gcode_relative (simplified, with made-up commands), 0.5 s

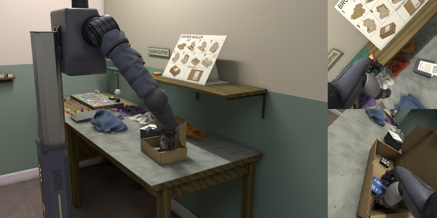R 411 -104 20, 0 0 -100, 39 92 0, 38, tips 15 16 124, 21 70 125, 4 69 125, -12 68 122, -27 67 109. L 500 413 409, -5 2 -100, -99 14 5, 61, tips 15 -8 124, 21 -85 125, 4 -85 126, -12 -86 121, -27 -88 109. Base. Camera -382 -1458 651, 49 84 -24, 86 -50 0

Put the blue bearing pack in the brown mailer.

T1 G91 G1 X0.0 Y0.0 Z0.0 A0.0 B0.0 C0.0 S23.0
T2 G91 G1 X96.0 Y69.1 Z5.4 A-0.9 B-2.4 C3.7 S61.5
